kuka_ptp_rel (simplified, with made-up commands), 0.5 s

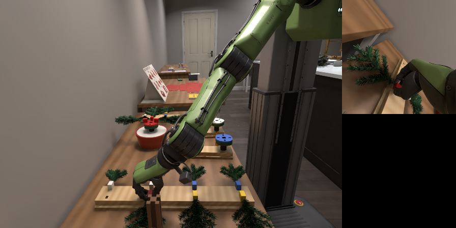R joints 17 43 28 -59 77, 279 -683 770, -25 1 -97, -17 -99 3, 9, tips 15 35 124, 24 59 126, 6 59 125, -10 40 63. Torso joints 800. Base. Camera 737 -657 1170, -94 10 -32, 12 99 -5

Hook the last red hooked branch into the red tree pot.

PTP_REL {A1 -3.13, A2 1.09, A3 8.23, A4 -7.68, A5 0.81}
GRIP(0.0)
SET_index({index_x -0.9, index_y -1.0, index_z -0.9})
SET_middle({middle_x 0.5, middle_y 0.0, middle_z -1.0})
SET_ring({ring_x 0.0, ring_y 1.0, ring_z -2.7})
